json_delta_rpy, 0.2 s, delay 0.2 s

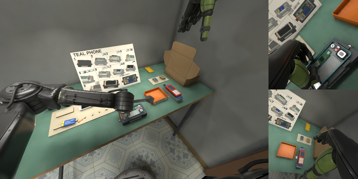R 421 -256 419, 0 0 -100, 100 0 0, 96, tips 15 -12 123, 21 106 124, 4 106 125, -13 107 122, -28 104 102. L 423 -32 43, 0 0 -100, -100 0 0, 8, tips 18 -31 107, 18 -63 108, 6 -44 74, -10 -41 65, -22 -40 59. Base. Head -10 42. Camera 104 -16 487, 73 -12 -67, -17 -99 0

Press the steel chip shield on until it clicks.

{"left": {"position": {"x": 0.5, "y": -0.4, "z": 1.5}, "rotation": {"roll": 0.2, "pitch": 0.1, "yaw": -12.7}}}
